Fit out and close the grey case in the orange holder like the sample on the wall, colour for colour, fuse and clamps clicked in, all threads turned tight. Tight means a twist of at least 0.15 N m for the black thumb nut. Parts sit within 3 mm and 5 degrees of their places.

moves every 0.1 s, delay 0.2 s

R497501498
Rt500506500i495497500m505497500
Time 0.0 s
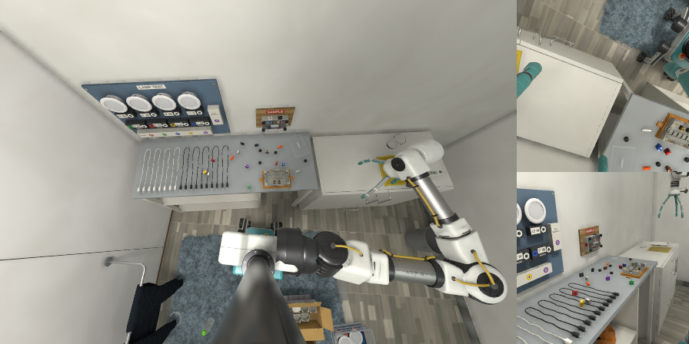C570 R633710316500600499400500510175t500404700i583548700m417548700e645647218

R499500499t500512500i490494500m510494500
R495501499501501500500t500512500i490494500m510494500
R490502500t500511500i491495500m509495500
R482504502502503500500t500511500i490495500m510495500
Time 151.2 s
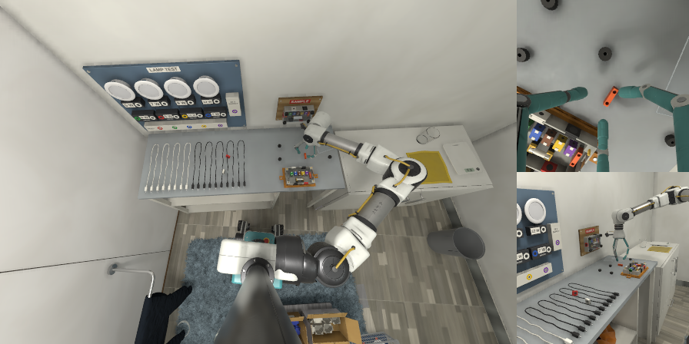C570 R567746371500600500600500508048t500470699i527515699m473516699e620646293

hold
hold
R502501498
R503501498
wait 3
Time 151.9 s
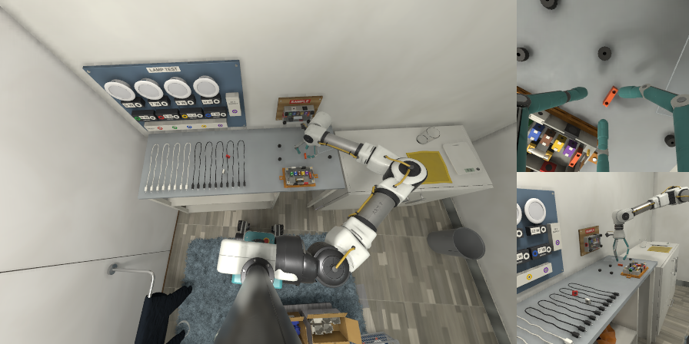C570 R568747371500600500600500508048t500470699i527515699m473516699e620646293

hold
R500505498
R500510499500501499500
R501518499
R500523499
R500524498
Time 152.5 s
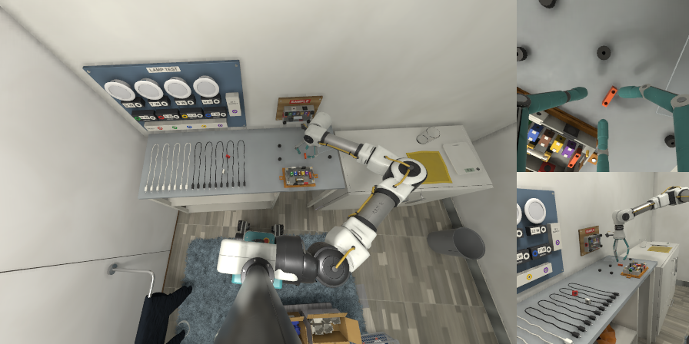C570 R568748371500600500600500508048t500470699i527515699m473516699e620647293

R500522498t500503500i498499500m502499500
R500516498t500505500i496498500m504498500
R500511498t500505500
Rt500505500i496498500m504498500e484507516
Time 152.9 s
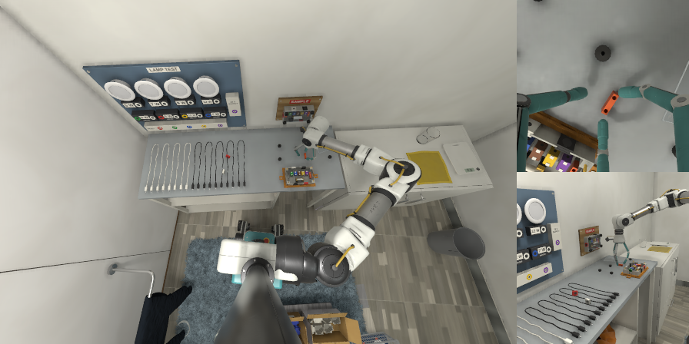C570 R568755371500600500600500508048t500470699i526515699m474516699e619650295

Rt500505500i500500501m504497500
Rt500505500i501500500m499500500
Rt500505500i500500499
Rt500505500i499500499
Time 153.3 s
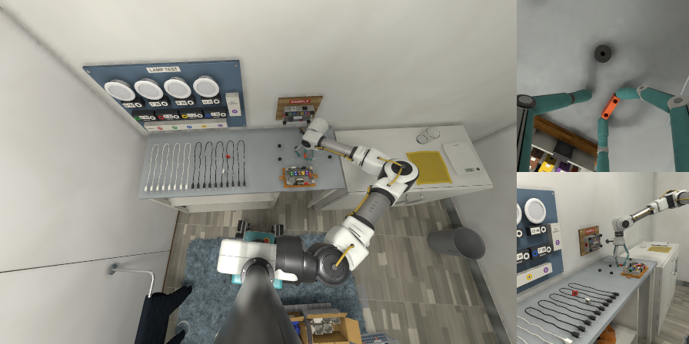C570 R568758371500600500600500508038t500477699i524513700m477513699e618651295

Rt500505500
Rt500505500i500501500
Rt500505500
Rt500505500
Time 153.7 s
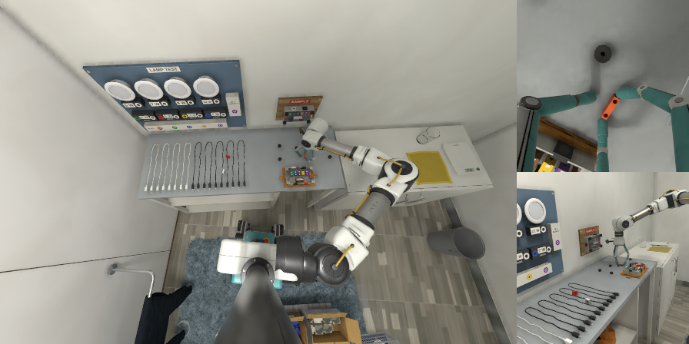C570 R568758371500600500600500508035t500484699i524514699m475514699e618651295

Rt500505500
Rt500505500i501500500
Rt500505500
Rt500505500
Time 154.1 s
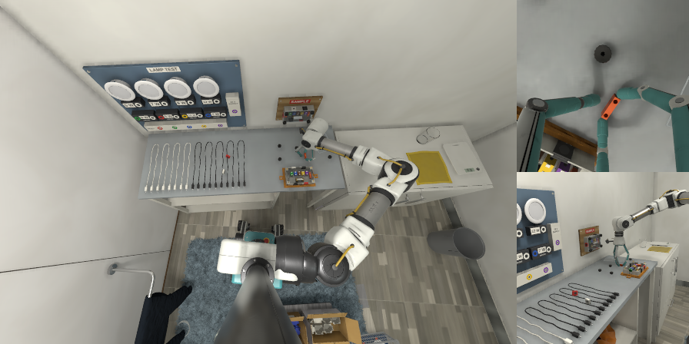C570 R568758371500600500600500508031t500490699i524514699m475514699e618651295

R500498498t500501500i498499500m503499500
R500493498t500505498i491495498m509495498
R499486497t500501500i497498500m504498500
R495479492t500501500m502499500
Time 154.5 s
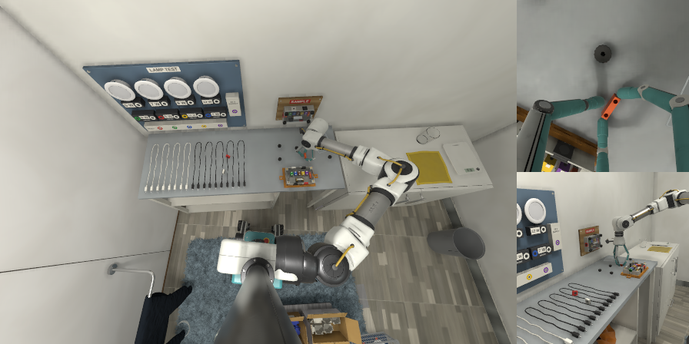C570 R568758371500600500600500508027t500496699i524514699m476514699e618651295

R488473483t500503499i493498499m507498498
R478473471t500505498i492497498m509496498
R467477457t500506498i491496498m510496498e496489503
R459484446
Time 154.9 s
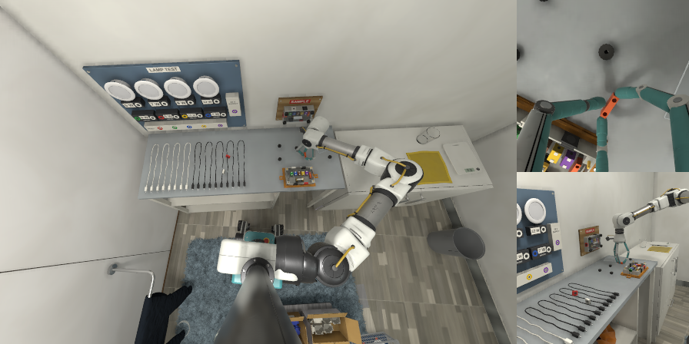C570 R567752369500600500600500508023t500498699i523512699m477512699e620648293

R453491439501501500500t500503499i491496498
R454499439m509497497
R458505444e490505512
R467510455
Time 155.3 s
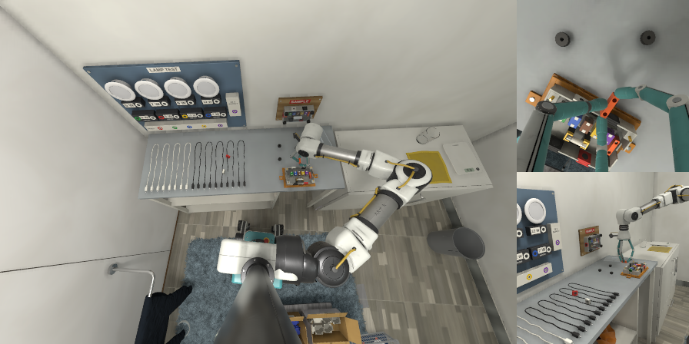C570 R555745354501600501600499507021t500501698i523511699m478511699e622645291

R476513468i490497498
R485513480
R493511490
hold
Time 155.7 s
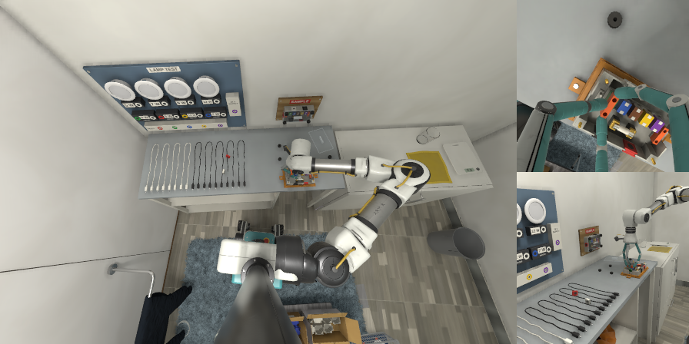C570 R543747338501600502600499507021t500501698i523511699m478511699e621646292

hold
R500502498
hold
hold
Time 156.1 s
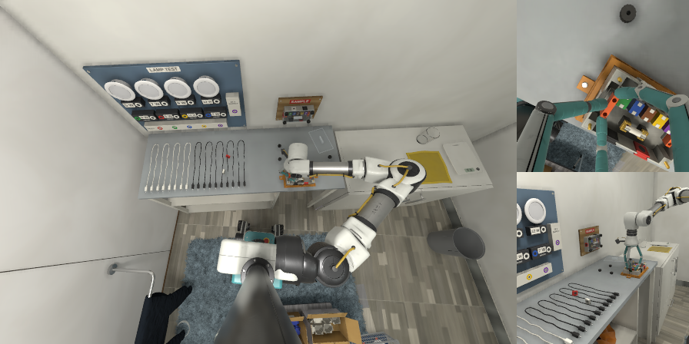C570 R541750336500600501600500507021t500501698i523511699m478511699e620647293

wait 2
R500502499500499499500
R499503498501499498500
R498505498501499497500i490498497m510498498
R498507498501499497500
R498508498
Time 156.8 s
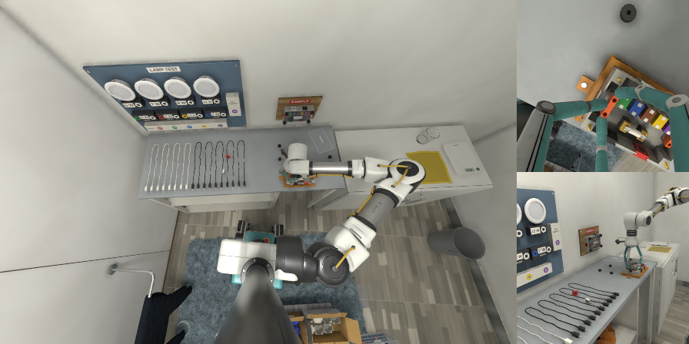C570 R541750336501600502600499507021t500501698i523511699m478511699e620647293

R499508498
R500508498
R500507498
hold
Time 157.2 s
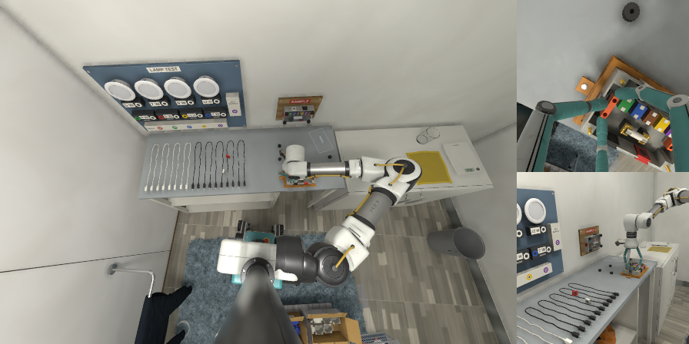C570 R541752336503600502600497508021t500501698i523512699m478511699e619648295

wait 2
Ri491497498
hold
Rt500502499
Rt500508497i483493495m518493495
R500502499t500516493i472487490m528488489
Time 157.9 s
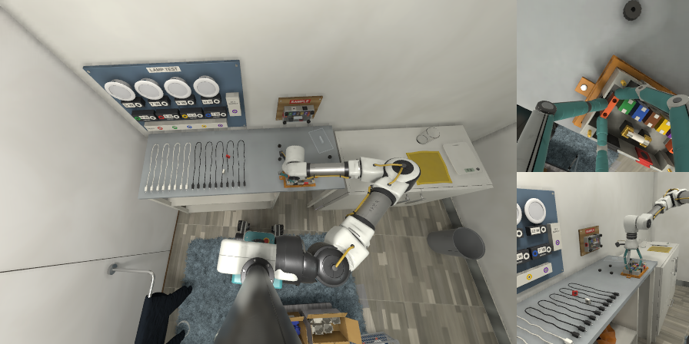C570 R541754336503600502600497508021t500501698i523512699m478511699e618649295

R500504499t500518491i468484487m533485487
R500505499i468484487
R500506499m533486487
R501507499t500515493
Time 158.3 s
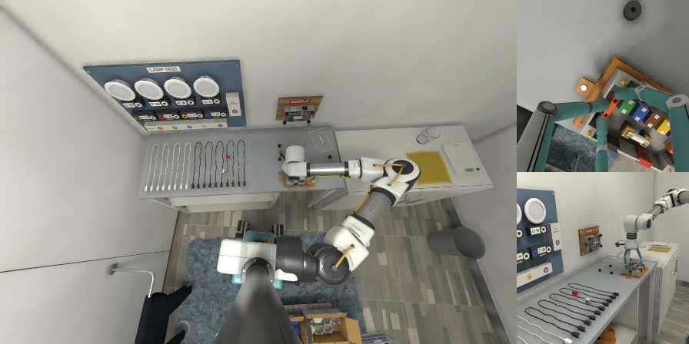C570 R541754336503600502600497508022t500504697i522511699m479510699e619649295

R501508498i469485488
R501509498
R501510498
R501511498
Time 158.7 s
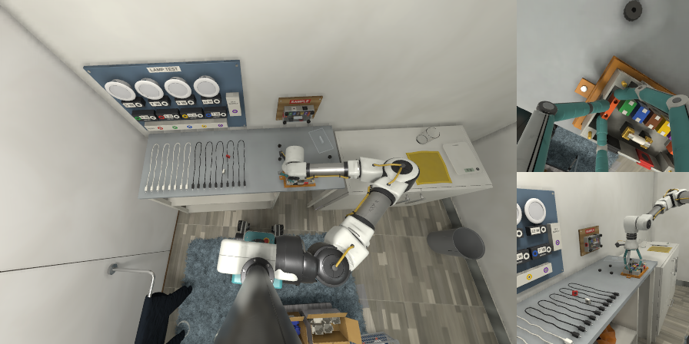C570 R541754337503600503600497508022t500504696i522511698m479510699e619650296

R501512498
R501513498t500516492i470483488m530484488
R500501499500500500500
R501500499
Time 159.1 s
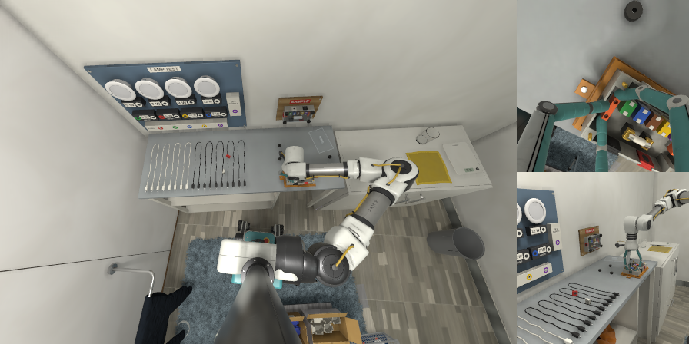C570 R541755337504600503600496508022t500504696i521512698m479510698e619651297

hold
hold
hold
hold
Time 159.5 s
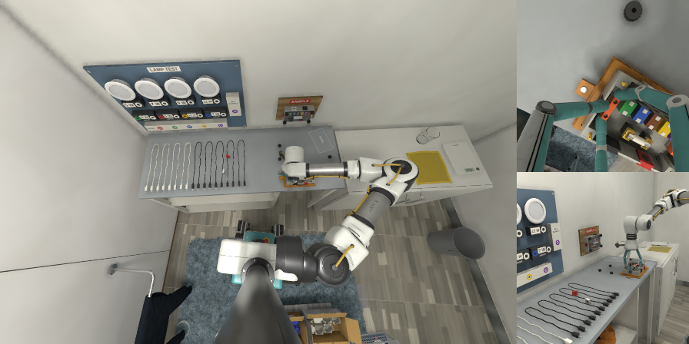C570 R541755337504600503600496508021t500504696i521511698m479509698e618650296

R501501498t500516493i473486490m528487490
R501500498t500507497i488493496m513494496
Rt500499500i500500501m500500501
Ri501501500m499500500
Rt500499500i501501500m499501500
Rt500499499i501501499m498501499
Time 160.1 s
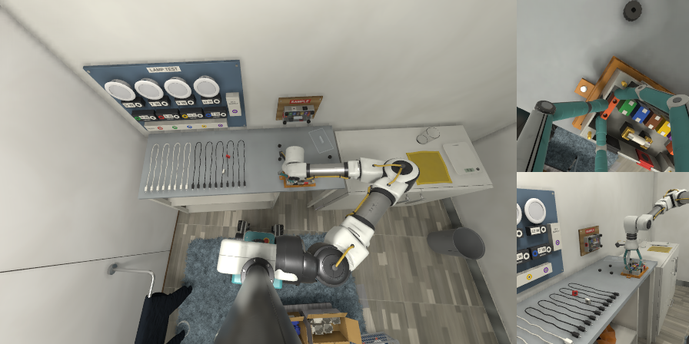C570 R541754336503600503600497508022t500502697i523512699m478510699e619650295

R500500498t500497499i503502499m497502499
R500497498t500481501i510506500m491507500
R499490498499499500500t500470503i515509501m486511501
R496483500499498500500t500485503i499500501m500502501
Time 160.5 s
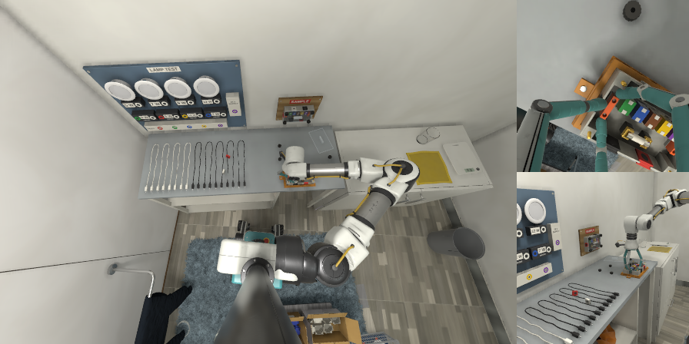C570 R541754336503600503600496508025t500498696i525514698m475512698e619650295

R488475504499495501500t500498502i491495501m510496501
R477471508499491502500t500503501i490495500m510494500
R461472515499485504500t500503500i491494500m509495500e470485526
R446477522500479505500i495497500
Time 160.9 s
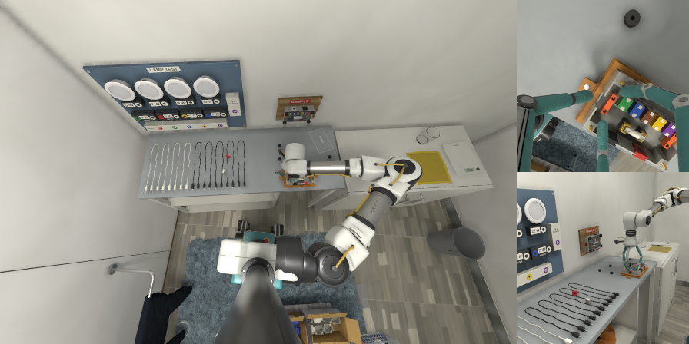C570 R539748337502600502599497511041t500479700i526515700m475515700e618648295

R433485527500474507500t500502500m505497500
R425491530500470508500i496498500m504498500
R421497531501469509500t500506498i492496497m508496497e437512541
R419499532502468509500t500499500i498499500m501499500
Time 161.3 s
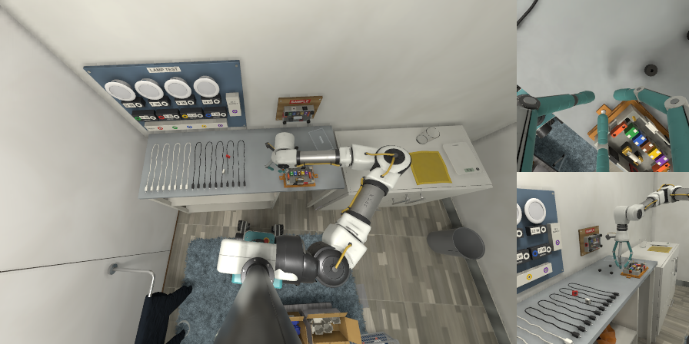C570 R521741345496600501594503534030t500481700i520511700m481511700e608643304

R419500533503469509500t500499500
R420500533504469510500i502501502
R421501532504469510500t500499500e432526525
R424502531505470510500e430526521
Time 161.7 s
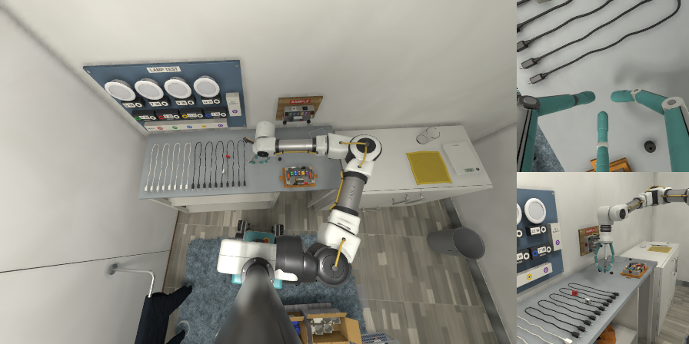C570 R494740356486599499575511565025t500481699i517510699m484509699e590645315

R431504527506473509500e434525516
R440507522506477508500e440526511
R456511515505484506500
R470513509503490504500
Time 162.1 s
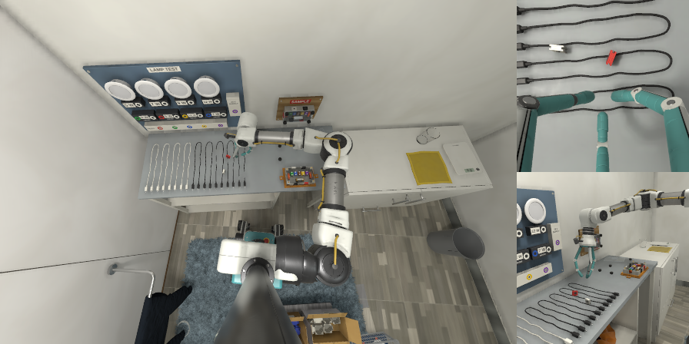C570 R469741366477597497548514587026t500481699i517510700m483509700e570651321

R484512504502495502500
R493508501
R498504499
hold
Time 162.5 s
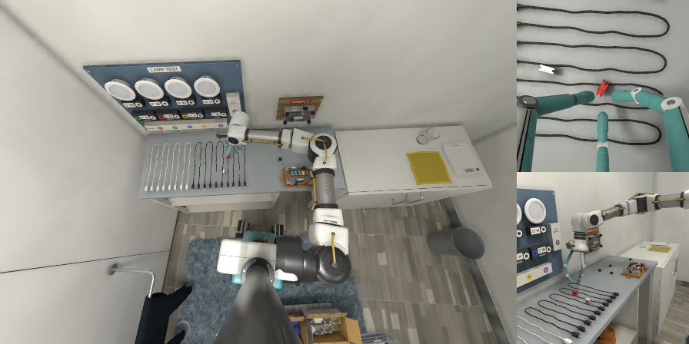C570 R459744369473596497536513592026t500481699i517510700m483509700e560656323

hold
hold
R499505498
R497510498501500499500
R495516498501500498500
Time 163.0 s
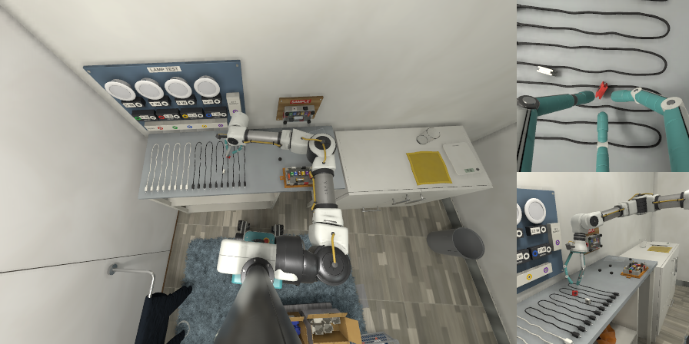C570 R458745369472596497536513592026t500481699i517510700m483509700e559657323

R493520499502500498500
R493521499
R495521498501500499500t500502500i497498500m503499500
R497516498t500504500i495497500m505498500
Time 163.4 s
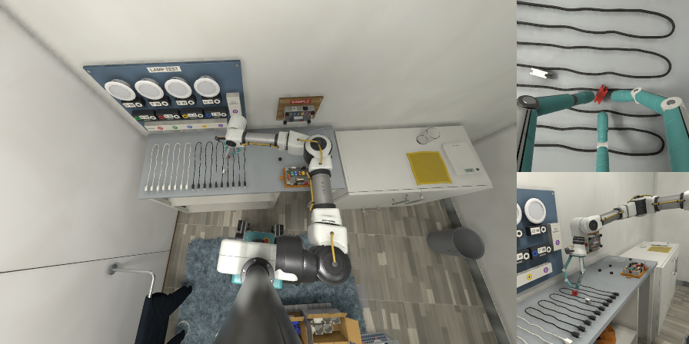C570 R456750369474597498536512593026t500481699i517510700m483509700e556659323

R498511498t500504500i495497500
Rt500504500i495497500m504497500
Rt500504500i495497500m504497500
Rt500504500i495497500m504497500
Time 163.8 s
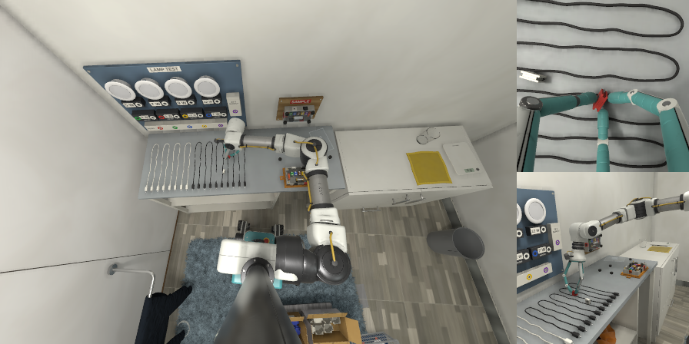C570 R455755369475597498536511593016t500484699i512507700m488508700e553662323

R501500498t500499500i499499499m505497500
Rm505497500
Rm505496499
Rt500507498i494496498m503497498
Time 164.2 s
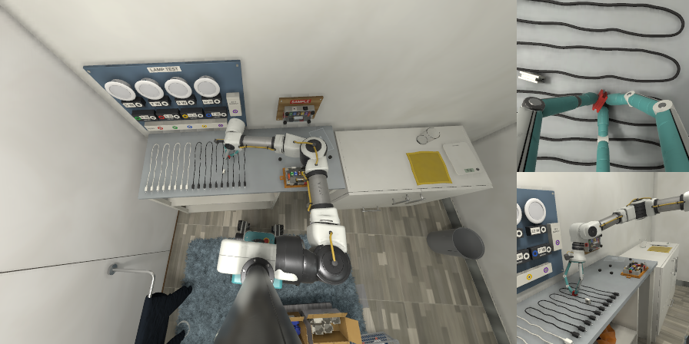C570 R455756369475597498536511593011t500485700i509506700m492505700e553663323

Rt500512497i489493496m507495496
Rt500513496i487492495m508494495
Ri491492496m509492495
R501499498t500510497
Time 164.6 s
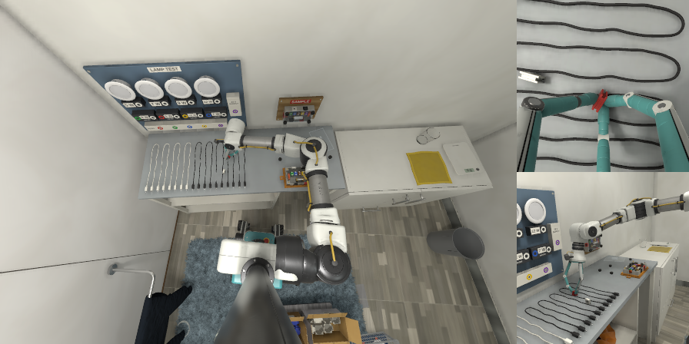C570 R455756369475597498536511593006t500486699i505505698m494505699e553663323

R502498498i494491497m507492496
R503493498501499500500
R506487498e494498500
R514480496502495499500
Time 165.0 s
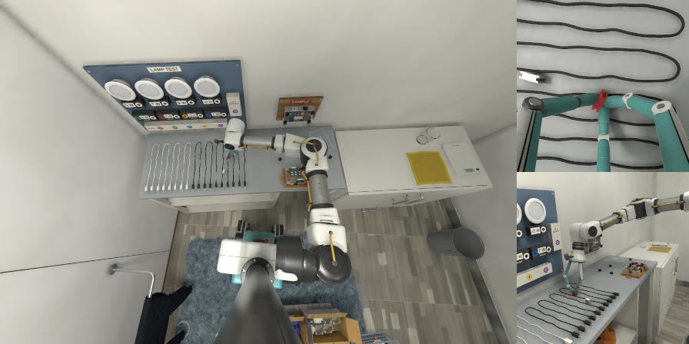C570 R455755369475597498536511593005t500486699i505504698m495504699e554663323

R524474492503488498500i494491497m506491497
R538473486506478497500
R552477479508468495500e537487496
R564484474510459494500e545487493
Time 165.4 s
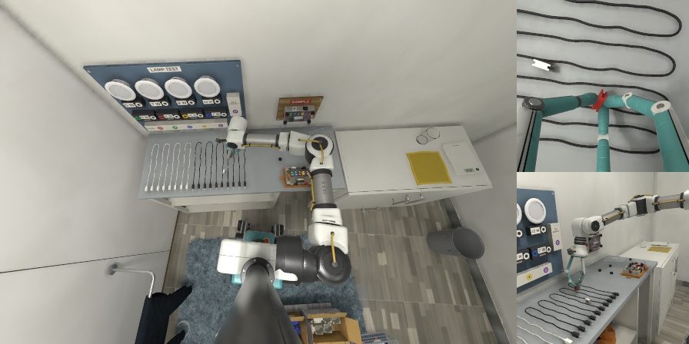C570 R460749368476597499529508595005t500486700i505504699m495504699e558658323

R571491469510452492500e547489490
R575495467510448491500t500511496i495490496m505492497e548492487
R576498466509445491500e548493484
R577500465507444490500e548494481
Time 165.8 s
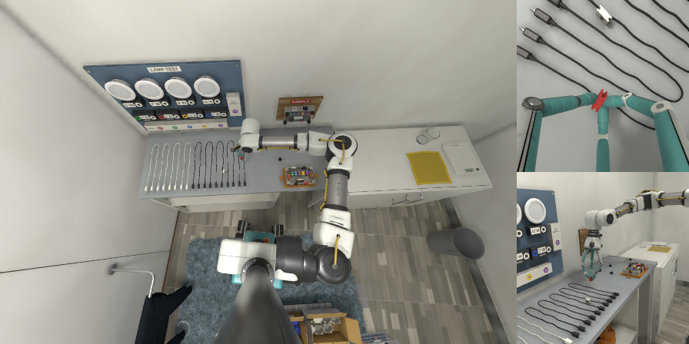C570 R481743360482598500483497598005t500486700i504504699m495503699e575651320

R576501465506444490500e547492478
R576501465504444490500i496491497m504492497
R575501466503444490500
R572501467502447490500
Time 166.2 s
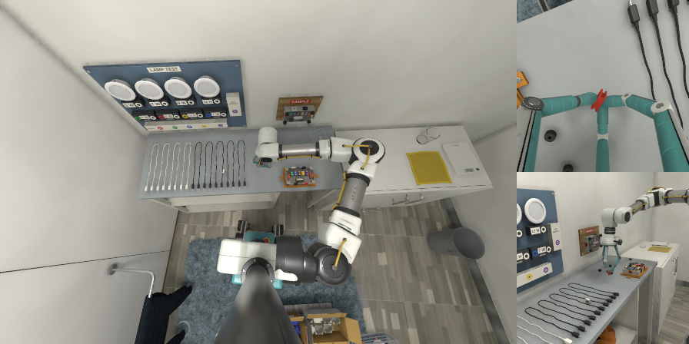C570 R506743350492600502428493569005t500485699i504503698m495503699e594647313

R566502469501451490500e535494474
R554502475500460492500
R540504481499470494500
R526506488499481496500
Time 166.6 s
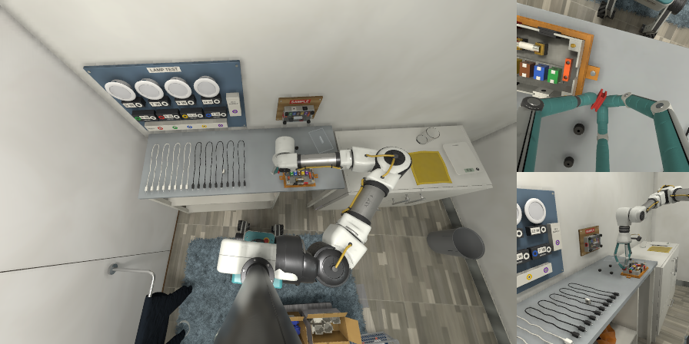C570 R529744340501600503401501516005t500485700i505503698m495503698e610644303

R514507493499489497500
R506506496
hold
hold
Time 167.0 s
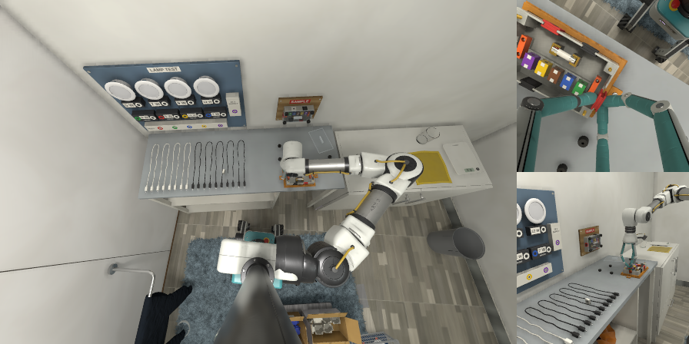C570 R538745337505600503400505494005t500485700i505503698m495503698e616644297

R499501498
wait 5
R499501498
R498503498500500499500
R498504497
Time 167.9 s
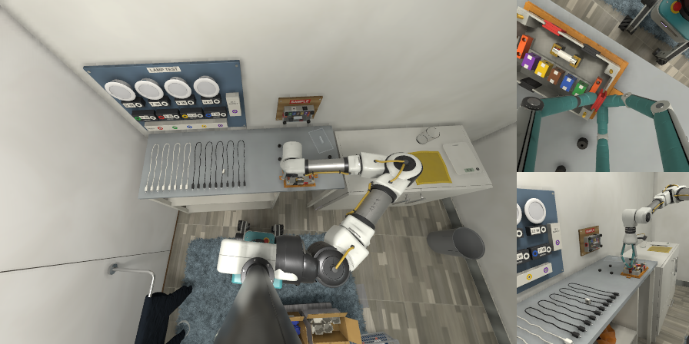C570 R538745336506600502400506493005t500485700i505503698m495503698e616644297

R498506498
R499507498500499499500
R499507498
R499508498
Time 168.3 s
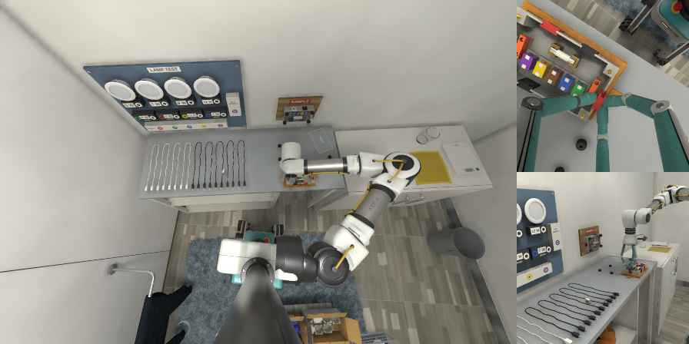C570 R538746336506600502400506493005t500485700i505503698m495503698e615644298

R500508498t500513495i497491497m503493498
R500508498
R500508498
R500508498
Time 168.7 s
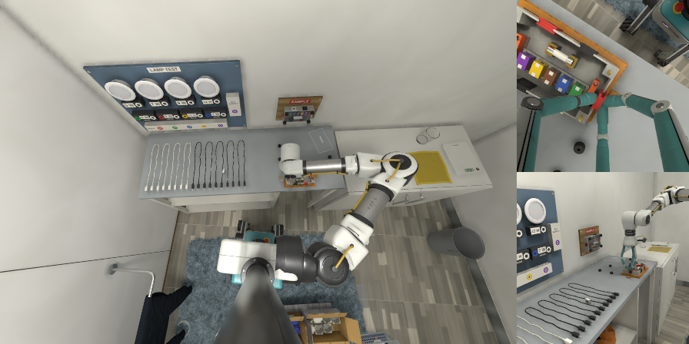C570 R538749336507600502401507492005t500485699i505503698m495503698e615645299

R500508499
R500506499
R500504499
R500503498501500500500
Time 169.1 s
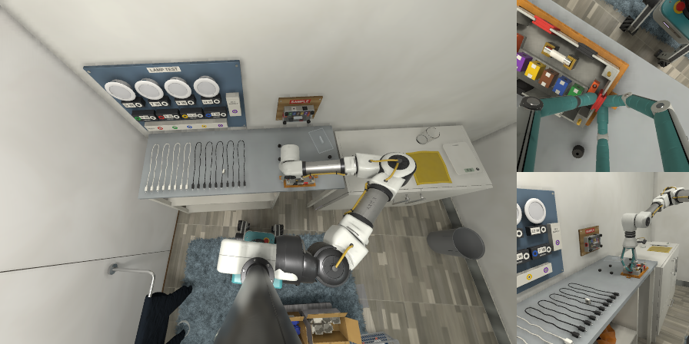C570 R538751336507600502401507492005t500485699i505503698m495503699e614647299

R500502498
hold
hold
Rt500510497i498493498m503495498
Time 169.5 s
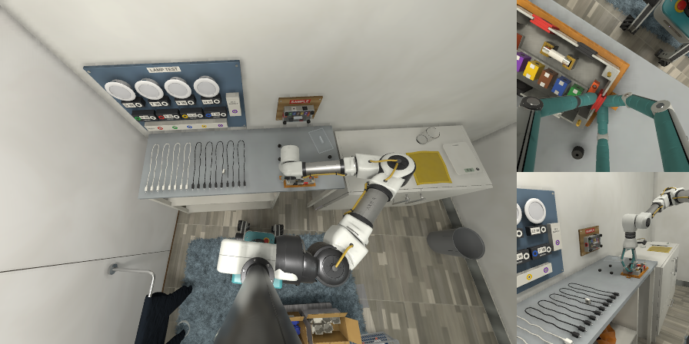C570 R538752336507600503401507492005t500485699i505503698m495503699e615648299

R500502498t500503499i499498499m501498499
Rt500499500i501500500m499500500
Rt500499500i501500500m498500500
R500499499t500498500i502501500m498501500
R500497499t500498500i503501500m498501500
R498490499t500497500i504501500m497501500
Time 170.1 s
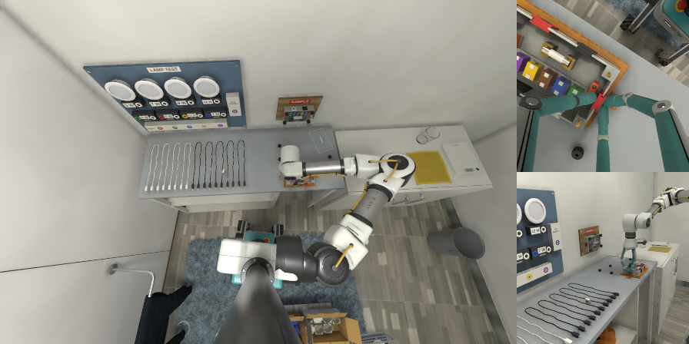C570 R538752336507600503401507492008t500483699i506504698m494504699e615648299

R494484499
R483480500500501500500t500497500i507504500m492504500
R470480502500502501500t500499500i507504501m493504501e473489521
R452485504499504501500t500501500
